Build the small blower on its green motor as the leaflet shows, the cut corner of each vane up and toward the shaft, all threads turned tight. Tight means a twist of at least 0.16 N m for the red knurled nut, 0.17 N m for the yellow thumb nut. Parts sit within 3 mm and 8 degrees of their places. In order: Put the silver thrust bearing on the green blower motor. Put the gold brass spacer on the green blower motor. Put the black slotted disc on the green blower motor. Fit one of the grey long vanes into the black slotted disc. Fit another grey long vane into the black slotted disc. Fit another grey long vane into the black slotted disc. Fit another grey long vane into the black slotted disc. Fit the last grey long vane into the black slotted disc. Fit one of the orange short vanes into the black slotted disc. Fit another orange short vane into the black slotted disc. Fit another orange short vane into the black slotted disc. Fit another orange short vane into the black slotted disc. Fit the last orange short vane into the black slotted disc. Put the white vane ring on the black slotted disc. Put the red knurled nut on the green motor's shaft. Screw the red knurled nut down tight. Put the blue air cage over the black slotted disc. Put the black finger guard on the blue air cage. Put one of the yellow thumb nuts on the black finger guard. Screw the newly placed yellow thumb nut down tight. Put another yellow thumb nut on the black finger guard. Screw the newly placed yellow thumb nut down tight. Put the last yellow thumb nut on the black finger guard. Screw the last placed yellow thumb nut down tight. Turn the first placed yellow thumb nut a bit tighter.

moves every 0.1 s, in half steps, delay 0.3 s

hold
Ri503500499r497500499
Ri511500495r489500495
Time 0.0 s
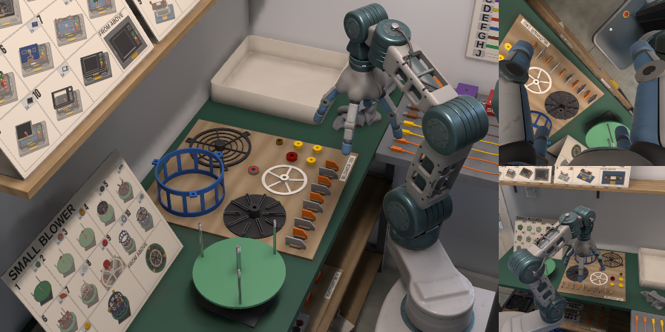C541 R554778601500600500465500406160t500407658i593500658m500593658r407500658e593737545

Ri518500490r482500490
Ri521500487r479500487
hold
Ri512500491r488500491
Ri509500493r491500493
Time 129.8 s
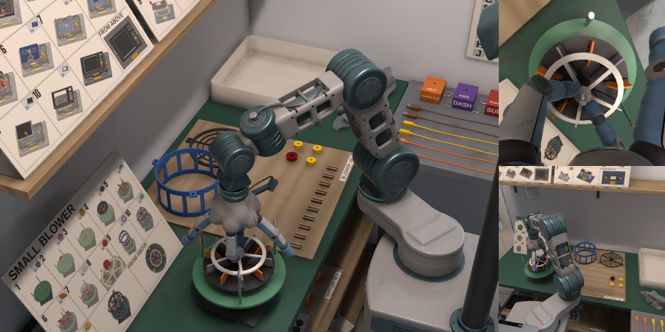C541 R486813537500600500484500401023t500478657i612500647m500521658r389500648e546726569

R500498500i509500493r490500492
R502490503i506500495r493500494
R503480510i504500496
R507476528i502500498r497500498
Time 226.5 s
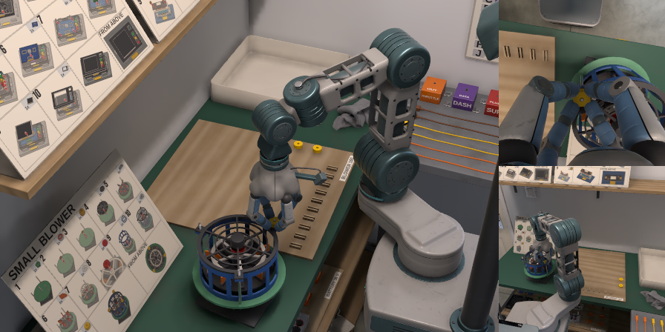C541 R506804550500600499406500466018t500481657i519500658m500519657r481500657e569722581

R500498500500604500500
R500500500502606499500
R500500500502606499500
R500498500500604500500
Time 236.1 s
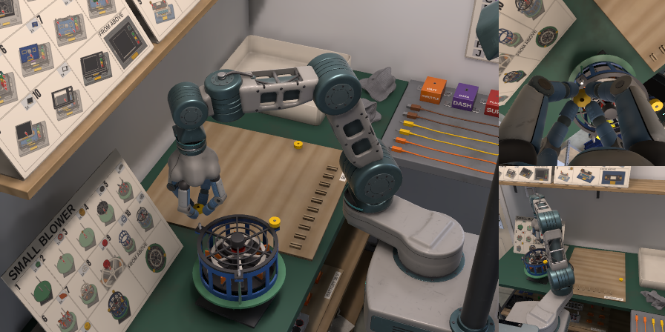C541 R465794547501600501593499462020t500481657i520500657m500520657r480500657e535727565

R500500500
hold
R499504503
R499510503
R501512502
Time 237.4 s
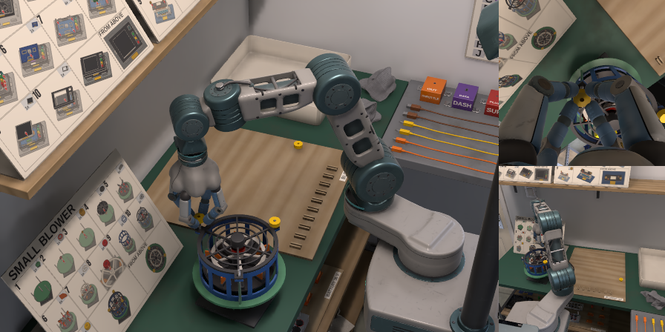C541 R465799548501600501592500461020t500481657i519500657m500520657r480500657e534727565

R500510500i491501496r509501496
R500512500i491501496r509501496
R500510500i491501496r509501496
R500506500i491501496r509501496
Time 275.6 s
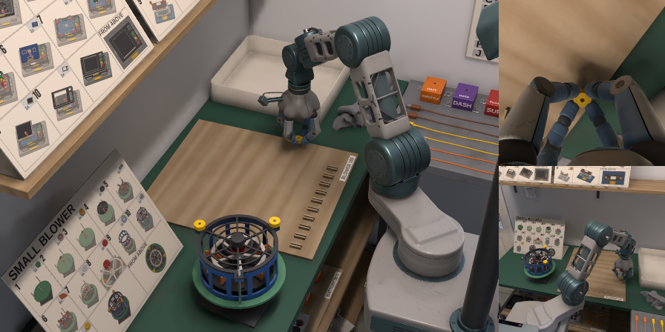C541 R523834666500600500555500583019t500483657i519500657m500520657r481500657e556732614

R476426396499400498500e540472427
R475438390499390498500e543480437
R476446387496386497500
R475448386496386497500
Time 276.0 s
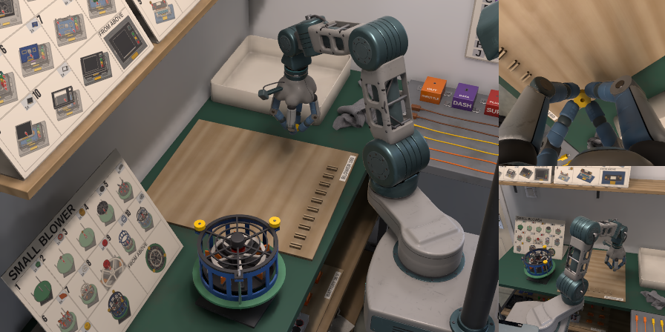C541 R519815649500600501503499600019t500483657i519500657m500520657r481500657e563724597

R472446385497384499500
R474444388497384499500
R475440390499386498500
R473438391499386498500
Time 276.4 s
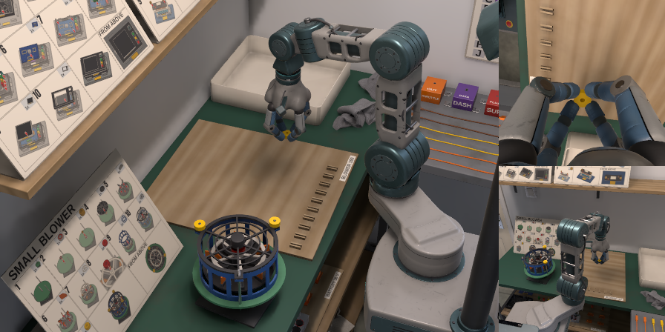C541 R513803625499600501428499569019t500483657i519500657m500520657r481500657e572722585

R474436393498384497500
R475436395499384498500
R474436393497386499500
R474438388497386499500
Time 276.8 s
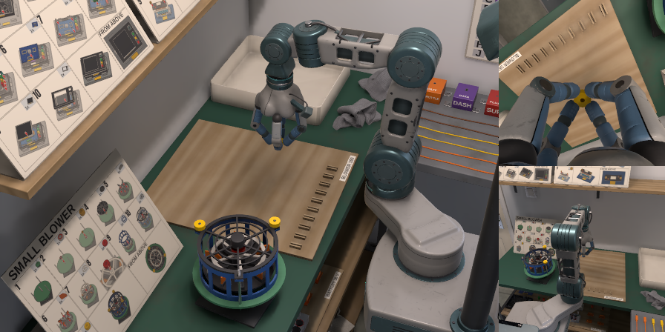C541 R508790602500600501400500492019t500483657i519500657m500520657r481500657e577722581

R474444388499386498500
R473452387501384497500
R471464383499384498500
R471472379497386499500
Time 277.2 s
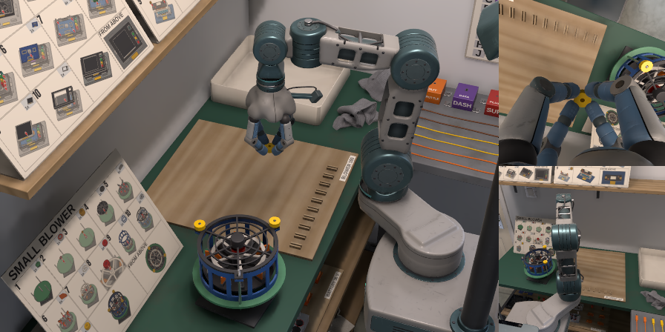C541 R503776579500600500439500420019t500483657i519500657m500520657r481500657e574722579

R473480378498386501500
R472488376500386500500
R472500376500386500500
R471516379499388498500
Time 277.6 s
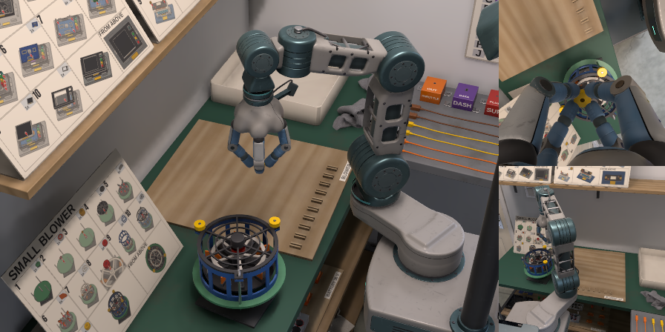C541 R497770554500600500520500402019t500483657i519500657m500520657r481500657e563722576

R474538384497394499500
R475558390498404501500
R481582412498426501500
R486596439498450501500
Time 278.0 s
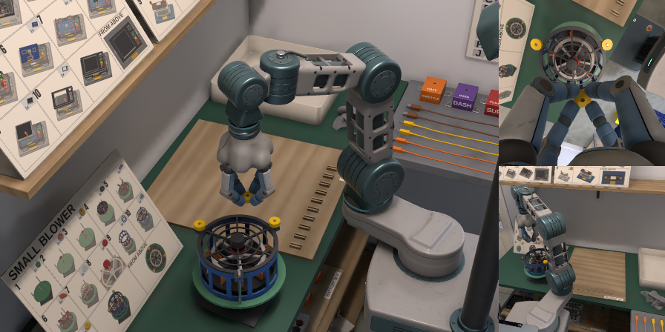C541 R491773528501600501586499449019t500483657i519500657m500520657r481500657e550722565

R492582470499474503500
R498558492
R500530500
R499510503498500501500
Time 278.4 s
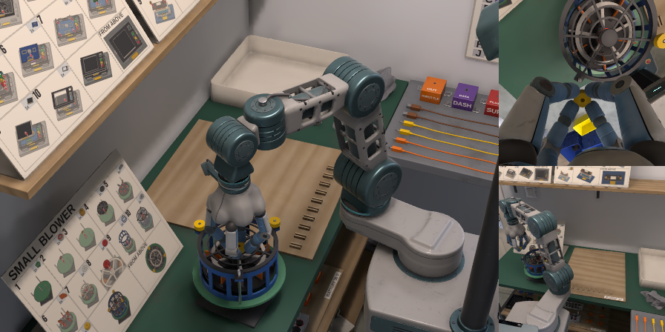C541 R487792513501600501599500488019t500483657i519500657m500520657r481500657e543724558

hold
hold
hold
R499504503
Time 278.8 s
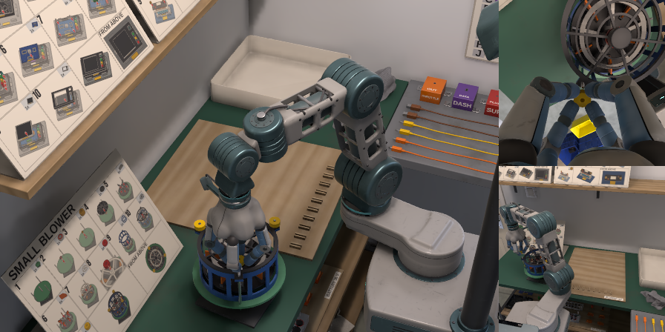C541 R487795513500600500599500488019t500483657i519500657m500520657r481500657e543724558

R499508503
R499510503
R500512500
R500512500
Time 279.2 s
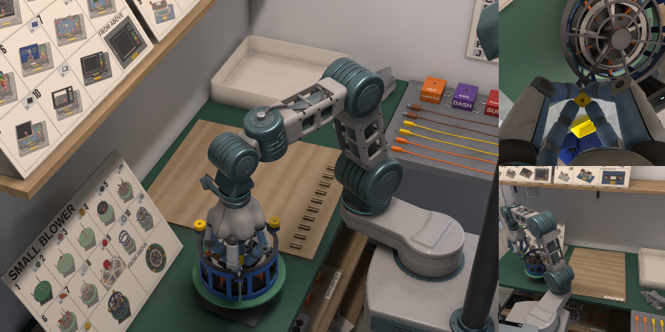C541 R487795514500600500599500488019t500483657i519500657m500520657r481500657e543724558

R500510500
R500510500
R500510500
R500510500
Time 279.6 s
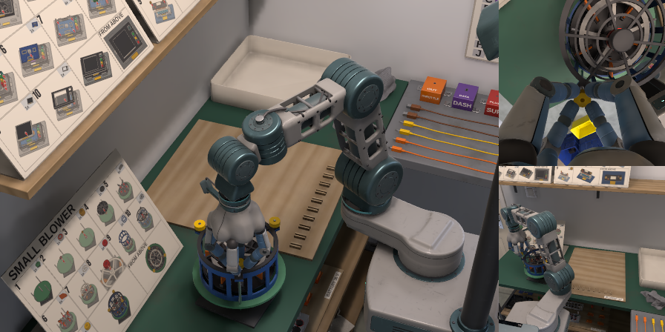C541 R487798514500600500599500488019t500483657i519500657m500520657r481500657e543724558

R500512500
R500512500
R500510500
R500510500
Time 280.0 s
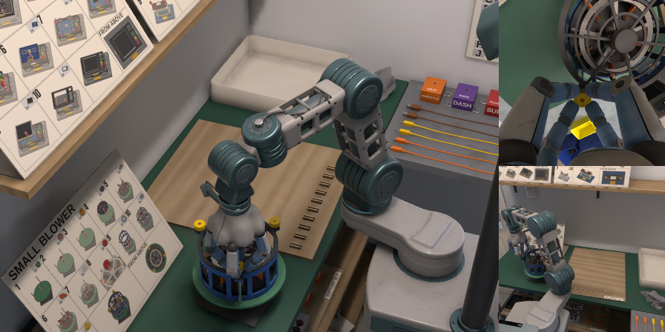C541 R487800514500600500599500488019t500483657i519500657m500520657r481500657e543725558

R501510502
R501508502
hold
R500502500
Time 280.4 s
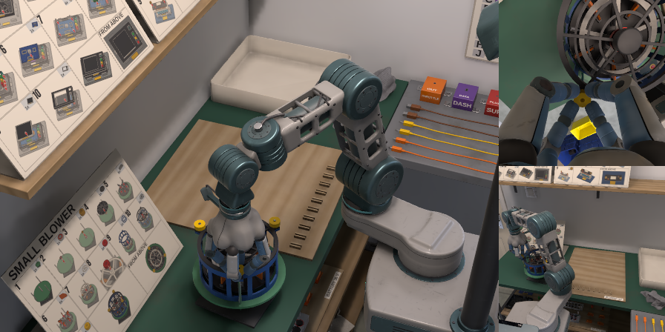C541 R487803513500600500599500488019t500483657i519500657m500520657r481500657e543725558

Rt500505498i492501496m501491496r508501496
R500502500500506500500t500506498i490501496m501490496r509501496
R500502500500542500500t500507497i489501495m501489495r511501495
R500502500500584500500i489501495m501489495r511501495
R500502500500606500500i489501495m501489495r511501495
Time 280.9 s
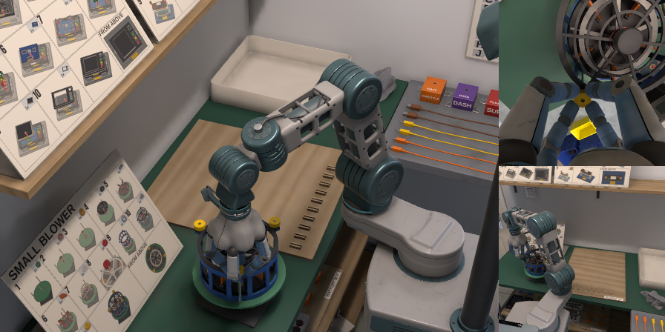C541 R487803513500600500599500486019t500483657i519500657m500520657r481500657e543725558

R500502500500612500500i489501495m501489495r511501495e498504501
R500502500500612500500
R499502498500612500500
R499502498500612500500
